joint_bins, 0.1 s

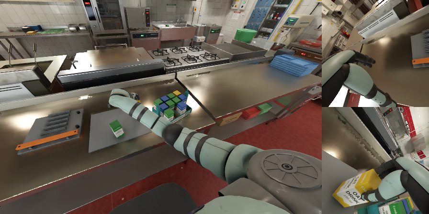R joints 57 -1 -24 64 14 -114 92, 621 -80 99, 10 -26 -96, 88 -44 21, 39, tips 13 17 107, 19 69 107, 2 69 108. L joints 130 113 -112 111 -133 95 -148, 420 504 335, 0 0 -100, -77 -64 0, 81, tips 13 10 103, 18 -89 104, 3 -90 105. Torso joints 296. Base. Head -22 41. Camera 109 -29 568, 65 -28 -71, -37 -93 3

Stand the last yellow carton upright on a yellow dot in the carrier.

129 128 130 129 128 126 127 77 128 128 128 128 128 128 128 128 128 128 128 128 128 128 128 128 255 128 128 128 128 128 128 128 128 128 128 128 128 128 128 128
